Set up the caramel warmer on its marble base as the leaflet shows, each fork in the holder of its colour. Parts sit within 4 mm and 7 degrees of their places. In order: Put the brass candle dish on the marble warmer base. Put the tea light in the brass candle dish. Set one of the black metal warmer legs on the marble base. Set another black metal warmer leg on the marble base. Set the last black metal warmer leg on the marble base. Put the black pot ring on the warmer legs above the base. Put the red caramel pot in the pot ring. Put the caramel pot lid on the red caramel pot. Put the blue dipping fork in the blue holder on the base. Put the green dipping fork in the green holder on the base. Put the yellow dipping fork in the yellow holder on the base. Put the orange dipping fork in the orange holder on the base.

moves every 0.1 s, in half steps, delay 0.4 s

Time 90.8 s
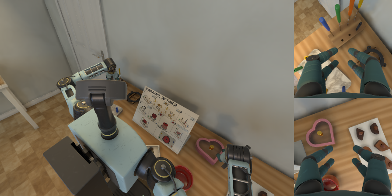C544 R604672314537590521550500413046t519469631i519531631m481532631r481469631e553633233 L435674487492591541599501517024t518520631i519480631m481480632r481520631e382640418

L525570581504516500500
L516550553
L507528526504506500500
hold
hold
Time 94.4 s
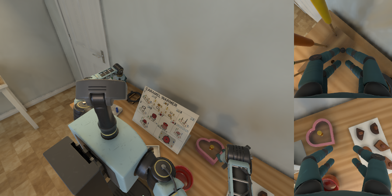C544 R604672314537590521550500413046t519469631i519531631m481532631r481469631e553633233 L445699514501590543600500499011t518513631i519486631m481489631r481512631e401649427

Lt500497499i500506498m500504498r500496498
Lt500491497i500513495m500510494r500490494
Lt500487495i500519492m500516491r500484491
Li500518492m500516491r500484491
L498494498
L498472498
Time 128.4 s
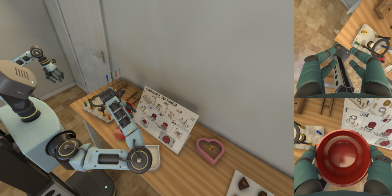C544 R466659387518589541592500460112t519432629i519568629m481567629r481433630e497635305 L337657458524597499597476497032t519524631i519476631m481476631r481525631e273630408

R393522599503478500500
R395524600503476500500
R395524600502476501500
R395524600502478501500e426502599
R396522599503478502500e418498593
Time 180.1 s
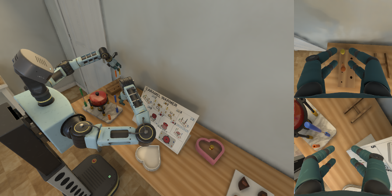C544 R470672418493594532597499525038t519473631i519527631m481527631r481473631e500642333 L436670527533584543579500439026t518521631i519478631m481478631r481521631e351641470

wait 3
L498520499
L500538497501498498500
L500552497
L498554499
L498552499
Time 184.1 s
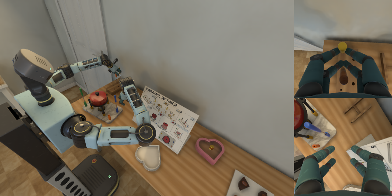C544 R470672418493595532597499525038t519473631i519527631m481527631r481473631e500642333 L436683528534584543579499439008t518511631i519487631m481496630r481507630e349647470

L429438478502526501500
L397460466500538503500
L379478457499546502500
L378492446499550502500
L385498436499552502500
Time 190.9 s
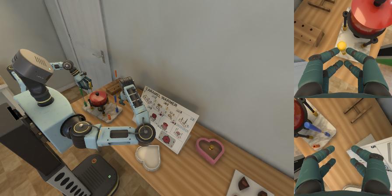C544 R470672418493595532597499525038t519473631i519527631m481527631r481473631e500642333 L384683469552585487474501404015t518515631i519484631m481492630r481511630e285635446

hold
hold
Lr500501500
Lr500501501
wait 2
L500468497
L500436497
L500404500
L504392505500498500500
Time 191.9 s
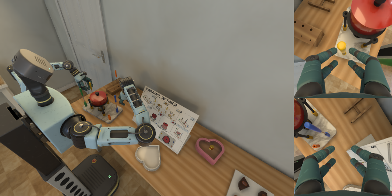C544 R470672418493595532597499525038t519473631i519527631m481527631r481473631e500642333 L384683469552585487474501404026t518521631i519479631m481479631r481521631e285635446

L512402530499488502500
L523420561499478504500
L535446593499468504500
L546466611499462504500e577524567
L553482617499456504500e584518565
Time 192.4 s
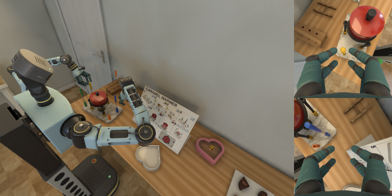C544 R470672418493594532597499525038t519473631i519527631m481527631r481473631e500642333 L384667471552585488475501403026t518521631i519479631m481479631r481521631e287636448

L562490616499454507500e592516561
L572502609501452508500e602512558
L584510601501452508500
L597520590502452507500
L606528579502454507500
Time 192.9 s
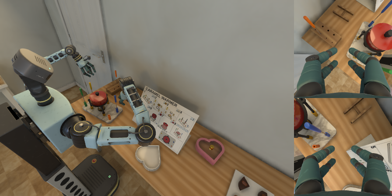C544 R470672419493595532597499525038t519473631i519527631m481527631r481473631e500642333 L392660489551586497497499400026t518521631i519479631m481479631r481521631e298640458

L611534569502454507500
L612538561504456505500
L602536551502462504500
L585530543503468502500
L558520527503478502500
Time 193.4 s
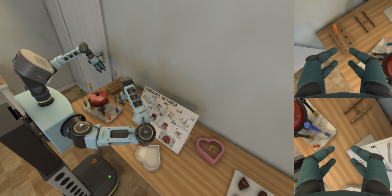C544 R470672418493595532597499525038t519473631i519527631m481527631r481473631e500642333 L409663509544589511528498404026t518521631i519479631m481479631r481521631e319642468

hold
hold
hold
hold
hold
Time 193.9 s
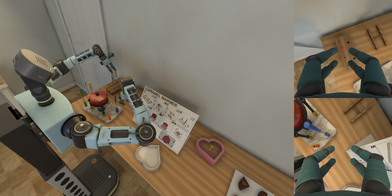C544 R470672418493595532597499525038t519473631i519527631m481527631r481473631e500642333 L427669518538590520548499412026t518521631i519479631m481479631r481521631e341642471

L498520499
L497538500
L497550500
L497554500
L497552500
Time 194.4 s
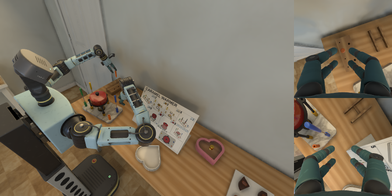C544 R470672418493595532597499525038t519473631i519527631m481527631r481473631e500642333 L427670519537590522550500413026t518521631i519479631m481479631r481521631e342641471

L497550498
L498546499
L498542496
L500530497
hold
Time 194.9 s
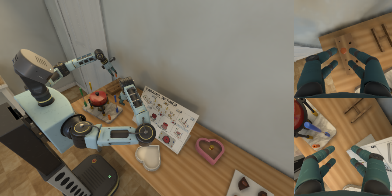C544 R470672418493595532597499525038t519473631i519527631m481527631r481473631e500642333 L427680519537590522550500413026t518521631i519479631m481479631r481521631e341646471

hold
hold
hold
L497496498t500495500i500504501m500504501r500494500
L497496498498500499500
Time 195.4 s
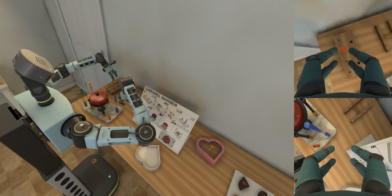C544 R470672418493595532597499525038t519473631i519527631m481527631r481473631e500642333 L427686519537590522549500413026t518521631i519479631m481479631r481521631e340648470

Lt500495500i500504500r500494500
Lt500495500i500506500m500505500r500494500
Lt500495500i500506500m500506500r500494500
Lt500495500m500506500r500494500
Lt500495500i500506500m500506500r500494500
Lt500500499i500501500m500506500r500494500
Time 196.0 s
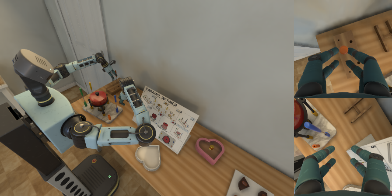C544 R470672418493595532597499525038t519473631i519527631m481527631r481473631e500642333 L427686519538590521549500413017t518516631i519483631m481483631r481516631e340648470

Lt500501500i500501499m500506500r500494500
Lm500506500
Lt500494498i500509497m500505497r500495497
Lt500489496i500515495m500510494r500489494
Lt500486495i500519492m500515491r500484491
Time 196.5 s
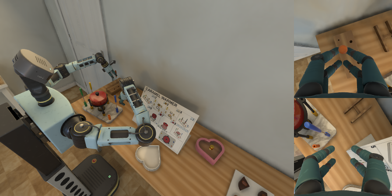C544 R470672418493594532597499525038t519473631i519527631m481527631r481473631e500642333 L427686519538590521550499413011t518513631i519486632m481492632r481507632e340648470

Lt500488495r500485492
Lr500486492
hold
L500494497
L498472496
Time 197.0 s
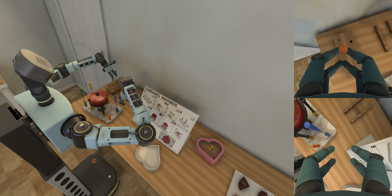C544 R470672418493595532597499525038t519473631i519527631m481527631r481473631e500642333 L427686519538590521549499413007t518511631i519487632m481494630r481505630e340648470

L498446496
L498426496
L498416493
L499418472500508500500
L500426444500516500500
L500448409500526500500
L499470383500534500500
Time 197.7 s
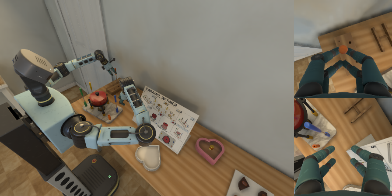C544 R470672418493595532597499525038t519473631i519527631m481527631r481473631e500642333 L427678519538590521550499413007t518511631i519487632m481494630r481505630e340646471

L498488365500540500500
L499494358500542500500
L500496353497542500500
L500498353497542500500
L501500352497544500500
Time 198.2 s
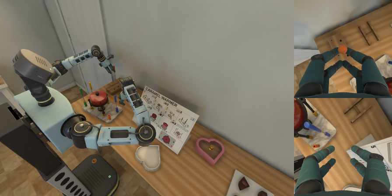C544 R470672418493595532597499525038t519473631i519527631m481527631r481473631e500642333 L427667502541590515534500406007t518511631i519487632m481494630r481505630e336642471

L500498353497544500500
L500498353497544500500
L500498353499544502500
L501498352499544502500
L501498352499544502500
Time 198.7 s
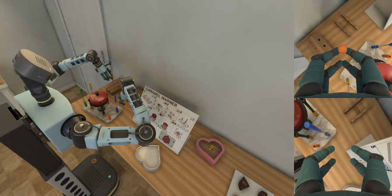C544 R470672418493595532597499525038t519473631i519527631m481527631r481473631e500642333 L428666477544590504509500400007t518511631i519487632m481494630r481505630e332644470

L501498352497544500500
L500498353497544500500e551498499
L500496353497544500500e557494498
L499498358497542500500
L500512379497536500500
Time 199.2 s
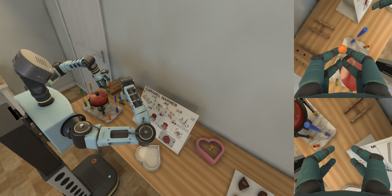C544 R470672418493595532597499525038t519473631i519527631m481527631r481473631e500642333 L429666445542590491477500403007t518511631i519487632m481494630r481505630e338645471

L499524406497528500500
L500524442
hold
L497506488
hold
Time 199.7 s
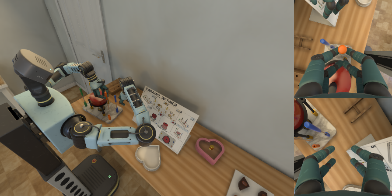C544 R470672418493594532597499525038t519473631i519527631m481527631r481473631e500642333 L429666421538590480455500411007t518511631i519487632m481494630r481505630e347644470

L497500498
hold
hold
hold
hold
L497500500
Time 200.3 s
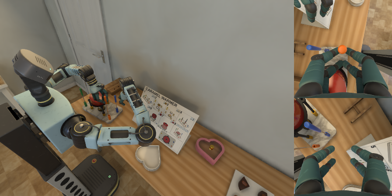C544 R470672418493594532597499525038t519473631i519527631m481527631r481473631e500642333 L429669416537590477450499413007t518511631i519487632m481494630r481505630e350646470

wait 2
L497500500503500500500
L496500502504502498500
L496504502
L494508501
L496512499
L497514498
L498514499
L498514499
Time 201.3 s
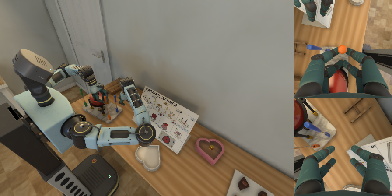C544 R470672418493594532597499525038t519473631i519527631m481527631r481473631e500642333 L429670416537590478449500414007t518511631i519487632m481494630r481505630e349646470

L498514499
L498514499
L498514499
L497514500
L496516499
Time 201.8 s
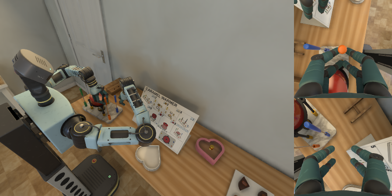C544 R470672418493594532597499525038t519473631i519527631m481527631r481473631e500642333 L429673416537590478449500414007t518511631i519487632m481494630r481505630e349647470

L497516498
L495516496
L495514496
L495514496
L497514498
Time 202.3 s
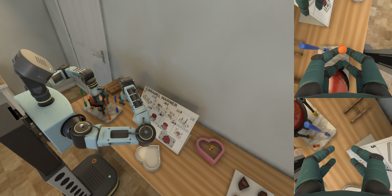C544 R470672418493594532597499525038t519473631i519527631m481527631r481473631e500642333 L429676416538590478449501414007t518511631i519487632m481494630r481505630e348649470

L498514496
L496514495
L495514496
L495514496
L497514498
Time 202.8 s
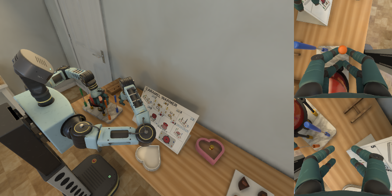C544 R470672418493594532597499525038t519473631i519527631m481527631r481473631e500642333 L428679416538590478449501414007t518511631i519487632m481494630r481505630e347650469

L497514498
L498512499
L498508499
hold
hold
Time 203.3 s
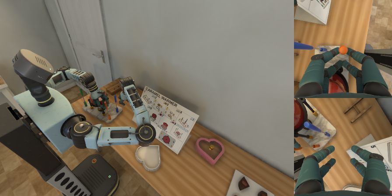C544 R470672418493594532597499525038t519473631i519527631m481527631r481473631e500642333 L428682415537590478449500414007t518511631i519487632m481494630r481505630e347652469

Lt500491496i500515493m500511494r500489494
Lt500497499i500506498m500504498r500496498
Lt500501500i500499500m500499500r500501500
Lt500503500i500497500m500497500r500503500
Lt500505500i500495500m500495500r500505500
Lt500511500i500490499m500488500r500514500
Lt500508500i500493499
Lt500504500i500496500
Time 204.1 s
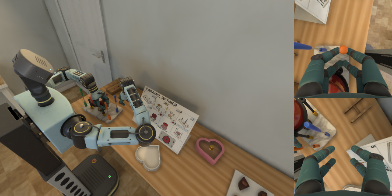C544 R470672418493594532597499525038t519473631i519527631m481527631r481473631e500642333 L428683415538590478449501414010t518512631i519486632m481492631r481506631e346652469

Lm500495500
Li500501500
Lr500501500
hold
hold
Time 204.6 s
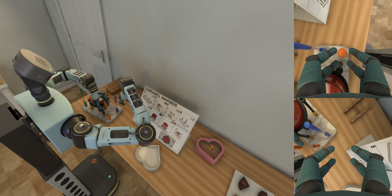C544 R470672418493594532597499525038t519473631i519527631m481527631r481473631e500642333 L428683415537590478449500414027t518522631i519478631m481481631r481519631e346652469

hold
R523488480t500489500i500511500m500511500r500489500 L498468499t500511500i500489500m500489500r500511500
R548478461 L498436499t500517500i500483500m500483500r500518500
R564470446 L498404499r500516500
R566472445 L498388496
R547478458 L498376496m500496500
L497370498
L497366500500500500500
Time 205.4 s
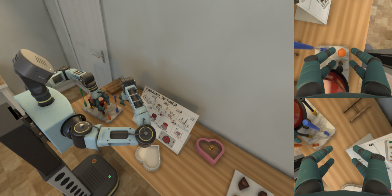C544 R473670416493594532597499525052t519465631i519534631m481533631r481467631e501641330 L428679416538590478449500414042t518530631i519472631m481472631r481528631e347650469

L497366500
L497378498
L496398495
L496432495
L497464498
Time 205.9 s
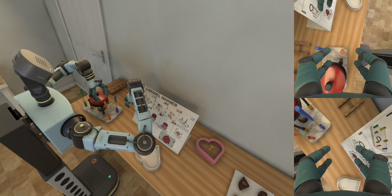C544 R482667409493594532597499525059t518462631i519538631m481538631r481462631e500640321 L428655415538590479449501414059t518538631i519462631m481462631r481538631e353639469

hold
hold
hold
hold
hold
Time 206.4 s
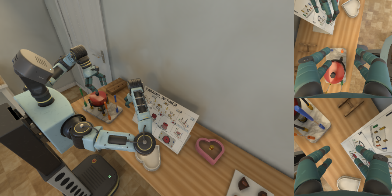C544 R482667409493594532597499525060t519462631i519538631m481538631r481462631e500640321 L428637415537590479449501414059t518538631i519462631m481462631r481538631e358628467

hold
hold
R494498501
hold
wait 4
R498500499
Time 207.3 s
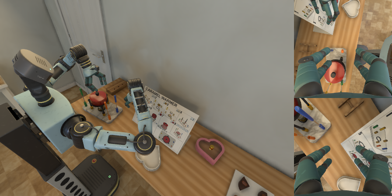C544 R482667409493594532597499525060t518462631i519538631m481538631r481462631e500640321 L428637415538590479449501414059t518538631i519462631m481462631r481538631e358628467

hold
hold
hold
hold
hold
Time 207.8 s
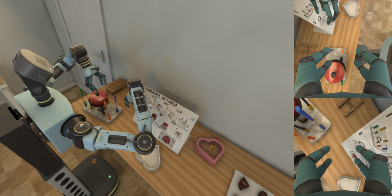C544 R481667409493594532597499525060t518462631i519538631m481538631r481462631e500640321 L428637415538590479449501414059t518538631i519462631m481462631r481538631e358628467

hold
hold
hold
hold
hold
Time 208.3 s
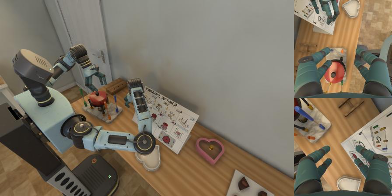C544 R482667409493594532597499525060t518462631i519538631m481538631r481462631e500640321 L428637415538590479449501414059t518538631i519462631m481462631r481538631e358628467

done
